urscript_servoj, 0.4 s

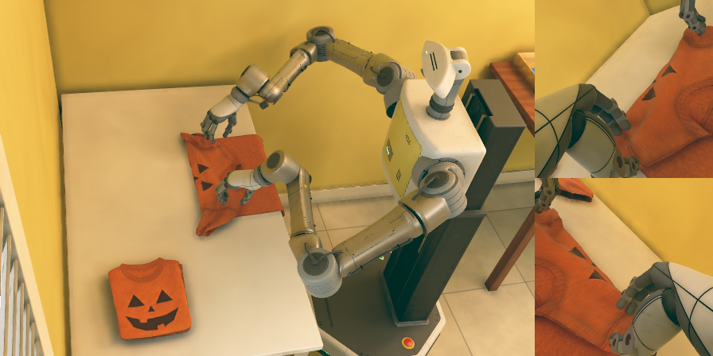R joints 33 70 -42 122 49 -54 37, 615 -299 850, 7 3 -100, 91 41 7, 34, tips 15 26 133, 25 77 135, 7 77 135, -11 79 131. L joints 60 33 -72 119 27 -84 77, 591 -25 849, 7 -2 -100, -95 31 -7, 39, tips 14 -24 134, 25 -79 135, 6 -80 135, -12 -79 131. Torso joints 644. Base. Camera 857 1284 2365, -18 -66 -72, -98 14 12
servoj([0.5753, 1.2206, -0.7414, 2.1318, 0.8539, -0.9470, 0.6438]) # right
rq_move(170) # right
set_thumb([0.015, 0.026, 0.133]) # right
set_index([0.025, 0.077, 0.135]) # right
set_middle([0.007, 0.077, 0.135]) # right
set_ring([-0.011, 0.079, 0.131]) # right
servoj([1.0498, 0.5793, -1.2491, 2.0796, 0.4645, -1.4585, 1.3394]) # left
rq_move(160) # left
set_thumb([0.014, -0.024, 0.134]) # left
set_index([0.025, -0.079, 0.135]) # left
set_middle([0.006, -0.080, 0.135]) # left
set_ring([-0.012, -0.079, 0.131]) # left
set_torso([0.644])
set_base([0.000, 0.000, 0.0000])

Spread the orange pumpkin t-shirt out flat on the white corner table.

servoj([0.5037, 1.1885, -0.7548, 2.1007, 0.7719, -0.8668, 0.6131]) # right
rq_move(159) # right
set_thumb([0.014, 0.023, 0.134]) # right
set_index([0.024, 0.078, 0.135]) # right
set_middle([0.007, 0.079, 0.135]) # right
servoj([0.9846, 0.5765, -1.2967, 2.0573, 0.3520, -1.3976, 1.3439]) # left
rq_move(162) # left
set_thumb([0.015, -0.024, 0.134]) # left
set_index([0.025, -0.078, 0.135]) # left
set_middle([0.007, -0.079, 0.136]) # left
set_base([0.000, 0.000, 0.0001])
